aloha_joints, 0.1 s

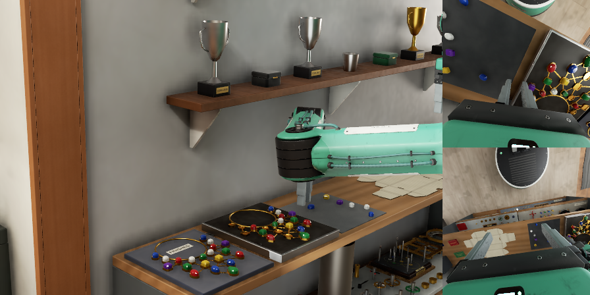R joints 111 41 -82 126 -64 98 -93, 402 -135 313, 0 0 -100, 0 100 0, 110. L joints 80 29 -87 86 81 -87 70, 644 130 58, 0 0 -100, -23 97 0, 23. Torso joints 592. Camera -387 1483 671, 68 -68 -27, -71 -71 2
[1.398, 0.512, -1.523, 1.509, 1.419, -1.526, 1.227, 0.21, 1.941, 0.721, -1.440, 2.195, -1.125, 1.705, -1.618, 1.00, 0.592]

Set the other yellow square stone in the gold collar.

[1.396, 0.393, -1.513, 1.407, 1.406, -1.536, 1.286, 0.21, 1.940, 0.722, -1.440, 2.195, -1.125, 1.704, -1.618, 1.00, 0.592]
